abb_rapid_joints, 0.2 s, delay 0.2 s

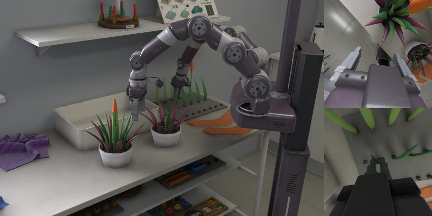R joints 36 56 23 69 -3 19 6, 479 -498 94, 17 -15 -97, -64 -77 0, 16. L joints 6 38 6 86 0 51 -6, 523 237 284, 0 0 -100, 0 -100 0, 94. Torso joints 794. Base. Camera 143 1649 922, 18 -90 -39, -98 -20 2
T_ROB_R: MoveAbsJ [36.1,55.9,23.0,68.8,-2.6,19.3,6.2], vmax, fine, tool0;
T_ROB_R: g_MoveTo 16.4;
T_ROB_L: MoveAbsJ [6.0,38.0,5.7,85.8,0.0,50.5,-6.0], vmax, fine, tool0;
T_ROB_L: g_MoveTo 94.0;
Set_torso [794.4];
Set_base [0.0,0.0,0.0];

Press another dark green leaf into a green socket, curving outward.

T_ROB_R: MoveAbsJ [36.1,51.9,23.0,71.4,-2.5,20.1,6.1], vmax, fine, tool0;
T_ROB_R: g_MoveTo 0.3;
Set_base [0.2,0.0,0.0];
